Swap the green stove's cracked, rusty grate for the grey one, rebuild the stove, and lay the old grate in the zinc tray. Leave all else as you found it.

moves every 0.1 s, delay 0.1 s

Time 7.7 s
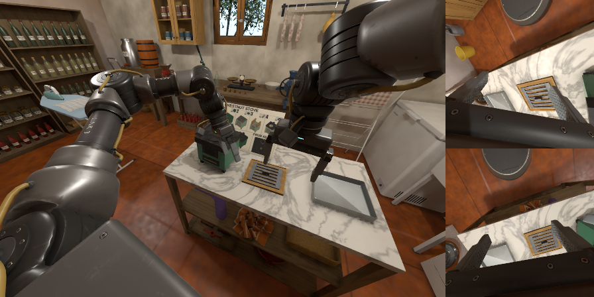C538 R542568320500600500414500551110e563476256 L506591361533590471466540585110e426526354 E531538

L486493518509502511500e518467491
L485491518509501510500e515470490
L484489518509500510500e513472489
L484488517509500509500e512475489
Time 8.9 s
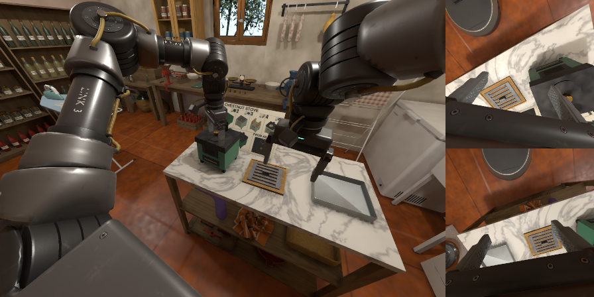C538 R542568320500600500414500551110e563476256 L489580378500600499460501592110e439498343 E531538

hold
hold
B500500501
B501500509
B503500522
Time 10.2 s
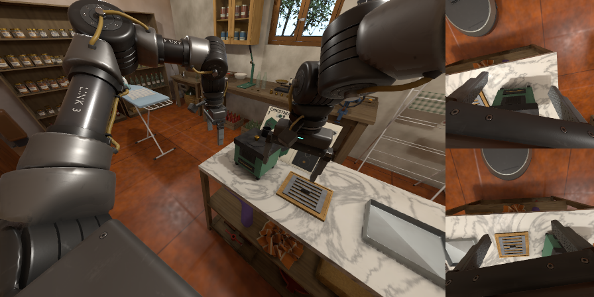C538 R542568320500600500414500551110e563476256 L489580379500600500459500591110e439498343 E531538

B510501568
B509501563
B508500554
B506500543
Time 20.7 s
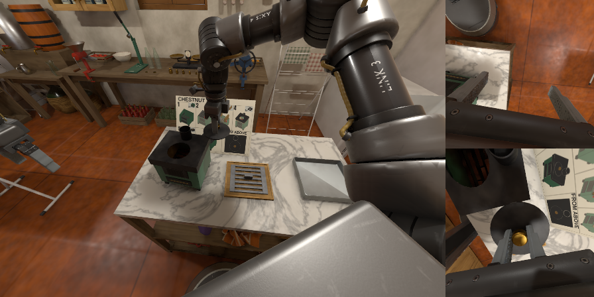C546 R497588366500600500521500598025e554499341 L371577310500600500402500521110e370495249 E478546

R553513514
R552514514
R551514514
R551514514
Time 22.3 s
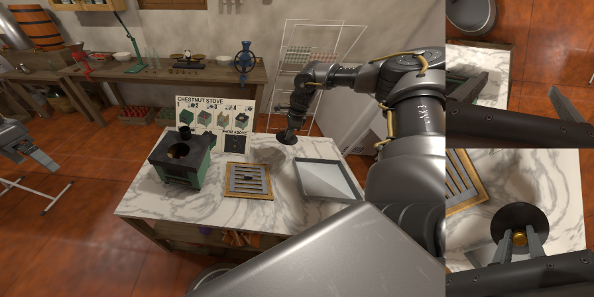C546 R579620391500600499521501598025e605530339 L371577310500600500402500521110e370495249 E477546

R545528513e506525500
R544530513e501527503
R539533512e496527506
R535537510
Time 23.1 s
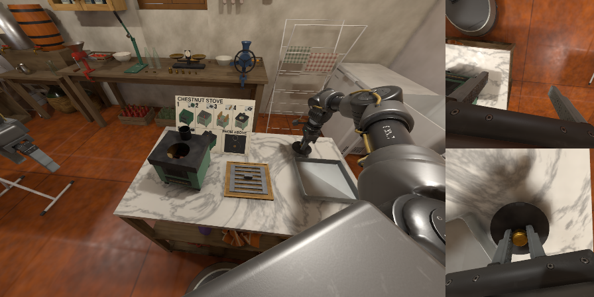C546 R609649399500600499521501598025e602553343 L371577310500600500402500521110e370495248 E477546

R498505499
hold
hold
R500499500
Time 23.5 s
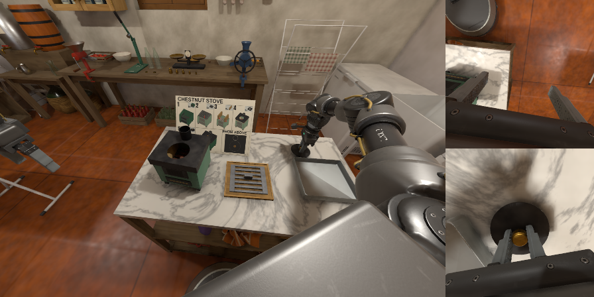C546 R609651400500600500521500598025e602554343 L371577310500600500402500521110e370495249 E477546

hold
R500500500500500500525
hold
hold
hold
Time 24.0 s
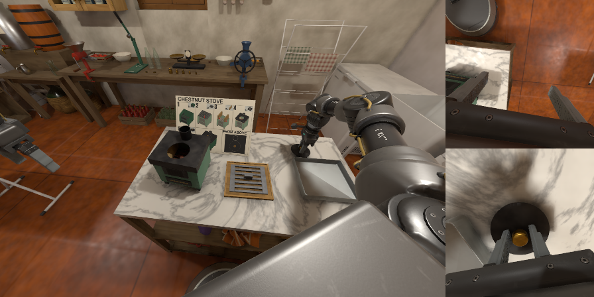C546 R609651400500600500521500598048e602554343 L371577310500600500402500521110e370495249 E477546

hold
hold
R500495500
R500485500
R496471499500500500526
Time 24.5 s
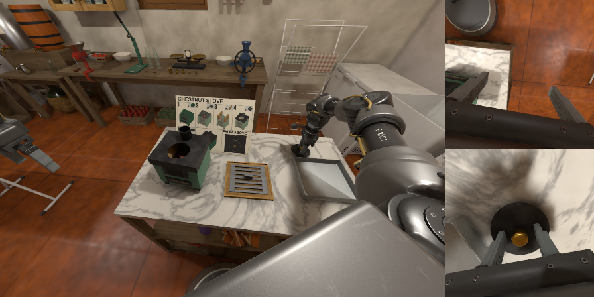C546 R609650400500600500521500598050e602553343 L371577310500600500402500521110e370495249 E477546

R489458498
R478453496
R467456494
R458461493
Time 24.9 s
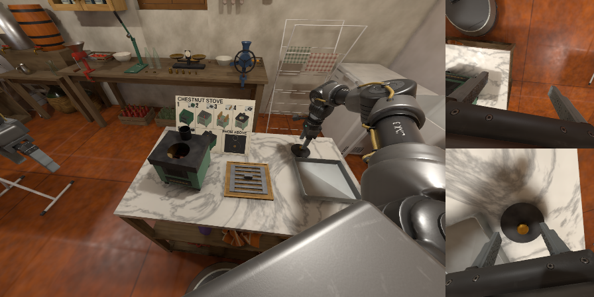C546 R605635399500600500521500598076e606544341 L371577310500600500402500521110e370495249 E477546

R453466493
R449469493
R449472492e486479505
R447474491e483479506
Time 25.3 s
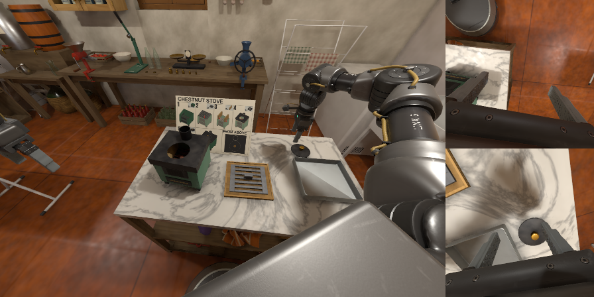C546 R584619395500600500521500598076e604533341 L371577310500600500402500521110e370495249 E477546

R446475491e479478507
R447477492e475478508
R446478492e472479508
R446479491e470479507
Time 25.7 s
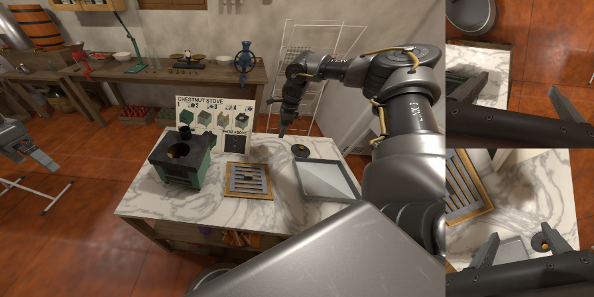C546 R561609392500600500521500598076e594524344 L371577310500600500402500521110e370495249 E477546

R446480491e467477506
R446480491
R445481491
R444482491e460483504
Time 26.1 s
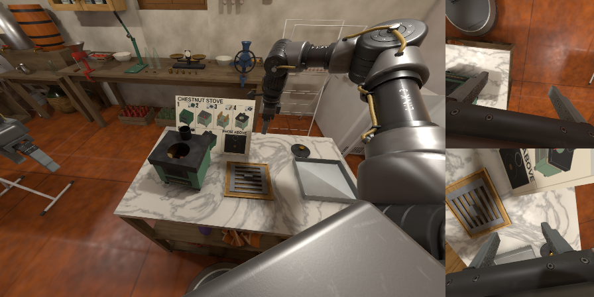C546 R542602388500600500521500598076e583517346 L371577310500600500402500521110e370495249 E477546

R444483491e457481502
R445484491e457485501
R445485491
R444486491
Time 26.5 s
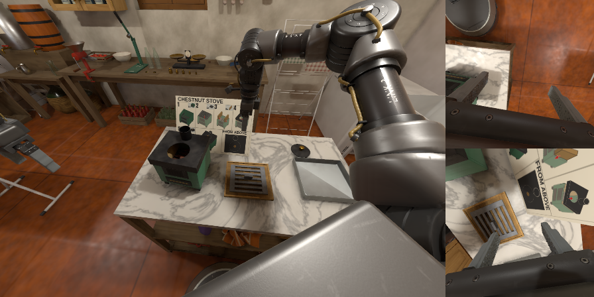C546 R519595384500600500521500598076e566511347 L371577310500600500402500521110e370495249 E477546

R444486491e450487493
R444487491500499500500e449487490
R444487491e448493489
R443489490
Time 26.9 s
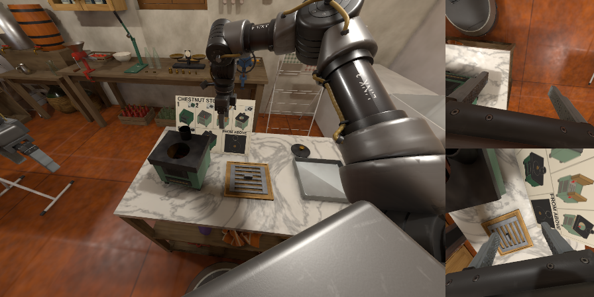C546 R493588379501600500521500598076e539506343 L371577310500600500402500521110e370495249 E477546

R443491491
R443494491
R445498491
R453502492
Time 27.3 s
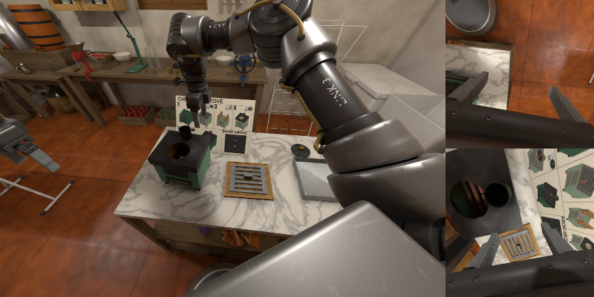C546 R469585375501600499521500598076e515508335 L371577310500600500402500521110e370495249 E477546

R467508495
R482510497
hold
R500501501
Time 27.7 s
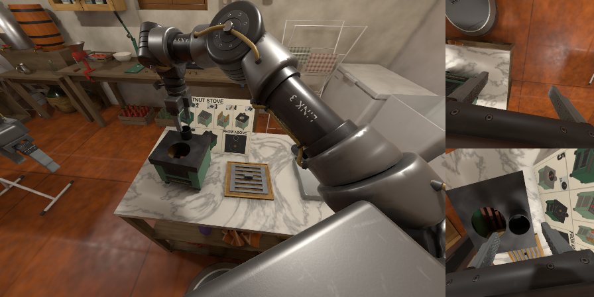C546 R457587373501600500520500598076e506513331 L371577310500600500402500521110e371495249 E478546

hold
hold
R500510500
R500520500
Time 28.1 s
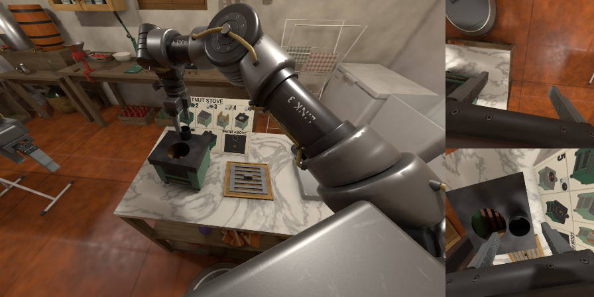C546 R457588373500600500520500598076e505514332 L371577310500600500402500521110e370495249 E477546

R501529501
R500532501500500501500
R500528500
R500520499
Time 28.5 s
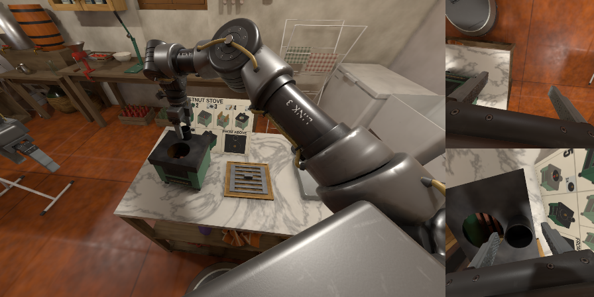C546 R457600373500600500521500598076e507520335 L371577310500600500402500521110e370495249 E477546

R500510499
hold
hold
R500500500500500500460
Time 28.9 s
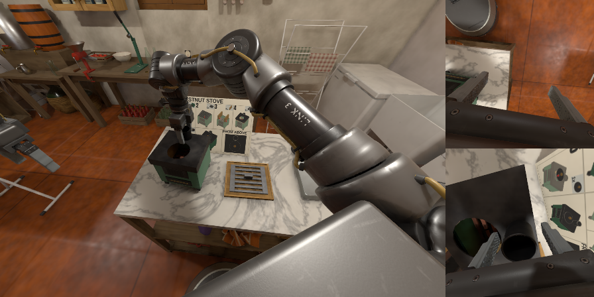C546 R457604373500600500521500598076e507522336 L371577310500600500402500521110e370495249 E477546

R500500500500500500460
R500500500500500500460
R500499500500500500460
R500499500500500500460
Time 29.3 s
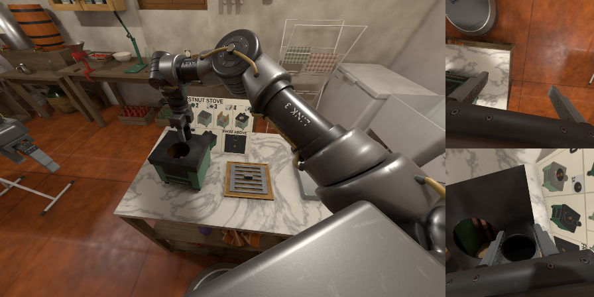C546 R457604373500600500520500598048e507522336 L371577310500600500402500521110e370495249 E477546

R501499500500500500490
R501499500500500500490
R501499500500500500490
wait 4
R500492500 L507502505500500500460
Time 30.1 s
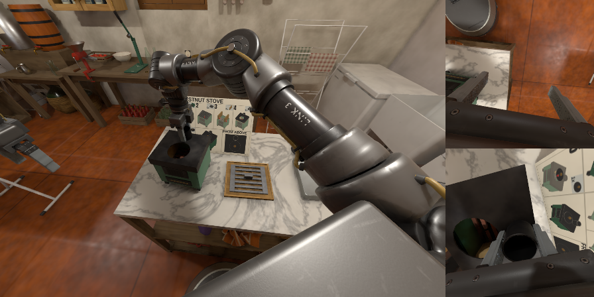C546 R457604373500600500521500598048e507522336 L371577310500600500402500521110e370495249 E477546

R500483500 L515505511500500500460
R502470499 L526508519500500500460
R508462499498501501500 L535510525
R523468499498504501500 L540512528
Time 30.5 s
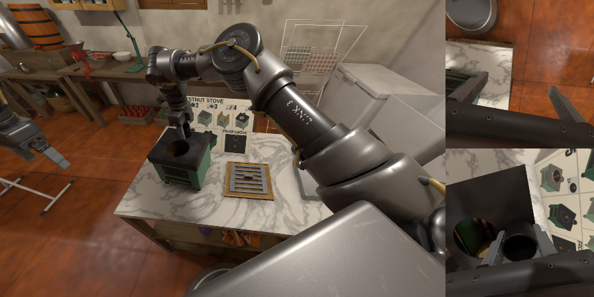C546 R457597373501600502520498598048e509516334 L378579316500600499402500521110e375497257 E477546

R540477498498507501500 L542513530e524507534
R551487499498508501500e556482518 L542513531e526508533
R554492498498509501500e557484515 L543514531501500500460e529510533
R555497497497509500500e555489512 L542514531501500500463
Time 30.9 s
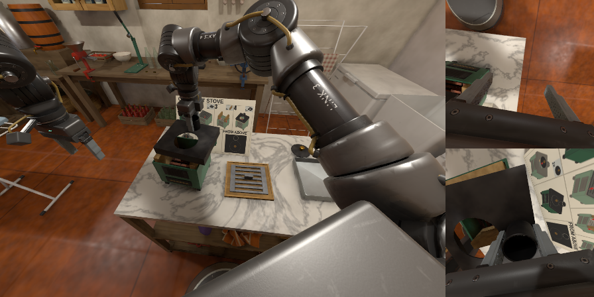C546 R470590373500600502528498596048e523510340 L393584328500600499402500521087e383500268 E478546

R552496496497508500500e552493509 L540513530
R552496497497509500500e552496507 L540513529
R551497498498509501500e551497504 L540513530
R553498498498509501500e551499502 L542513531
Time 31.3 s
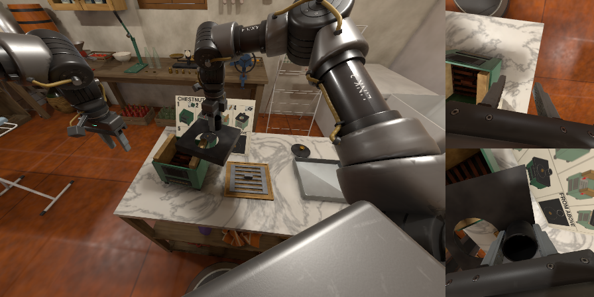C546 R495590374501600502542498591048e551506345 L411591343500600500402500521050e400506284 E477546

R553498498498509501500e551500499 L542514530
R552499498498509501500e548502497 L539513529
R551501498498509501500e547505496 L536512527
R550503497498509501500e546507494 L529510521
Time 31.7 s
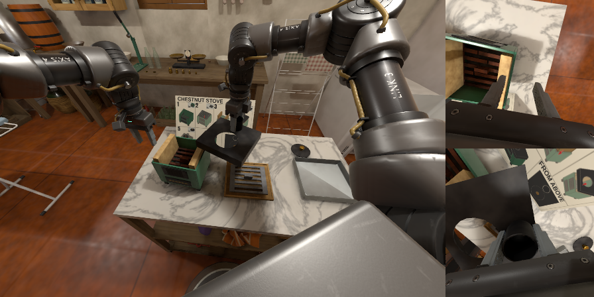C546 R517592374501600502554498584048e571508344 L428597356500600499402500521050e420515295 E477546

R551505498498510501500e545508492 L520506515
R551508498498512501500e543510491 L510503507
R549509498498515501500e541512490
R548511498498516501500e540514489
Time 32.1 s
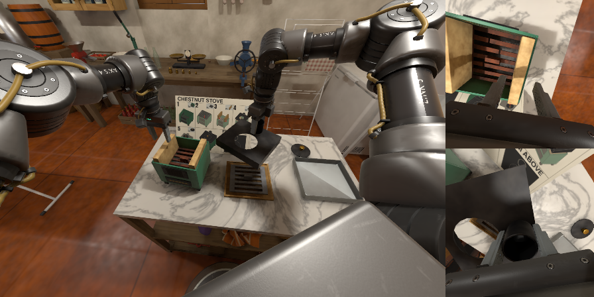C546 R538596374501600501566499575048e589512341 L435599362500600500402500521050e428519297 E477546

R548512499498516501500e538516488
R547515499499516501500e535517488
R547517500499516501500e534518487 L500499499
R546517500499515501500e532518486
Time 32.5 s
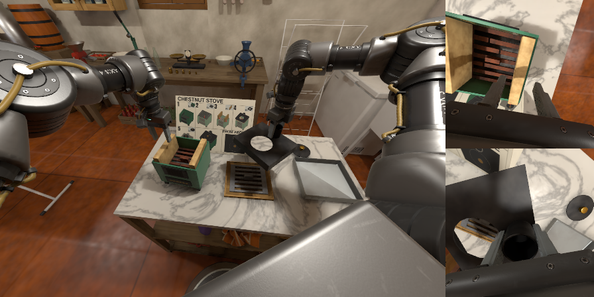C546 R556602375501600501581498559048e602517338 L435599362500600500402500521050e428519298 E478546

R546517500499516502500e529520486
R544518502499518502500
R539517505499518502500
R534517509499518501500
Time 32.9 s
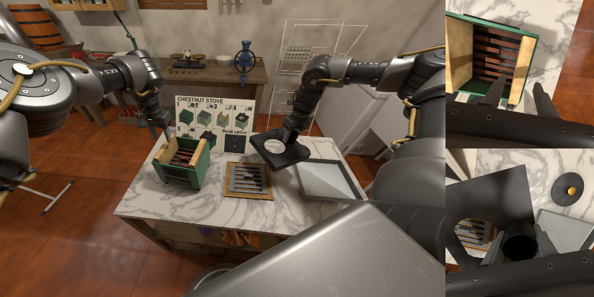C546 R575612376501600501593499538048e613525332 L435599362500600500402500521050e428519297 E477546

R528518514500518501500
R516519525500517502500
R504519535500516502500
R489517541500515502500
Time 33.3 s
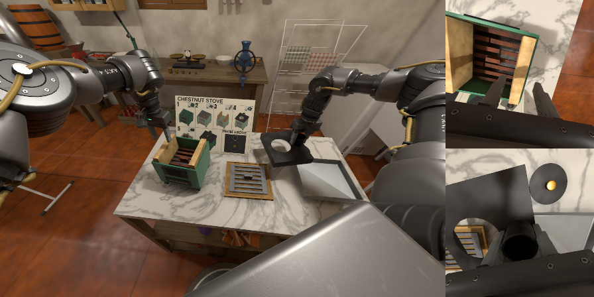C546 R588623385501600500600499509048e611533336 L435599362500600500402500521050e427519298 E477546

R481518541501515501500
R481523531501510501500e466525523
R487528519501504502500
R493528507501501502500
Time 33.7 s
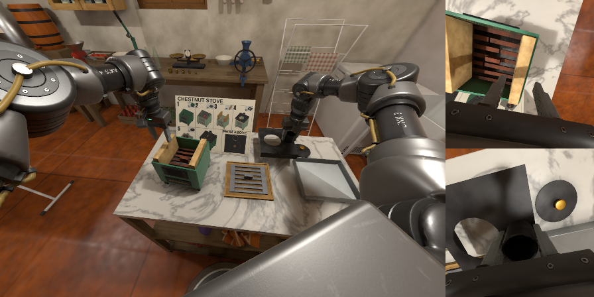C546 R583634400502600499599498490048e597542345 L435600362500600500402500521050e428519297 E477546

R496522502
R497514499
R497508499
hold
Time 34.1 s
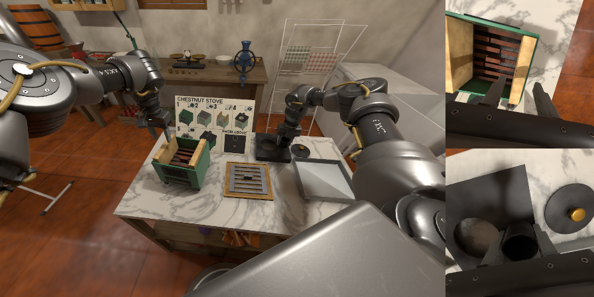C546 R582644401502600500599498490048e594547347 L435599362500600500402500521050e427519297 E477546

R498499498
hold
hold
hold
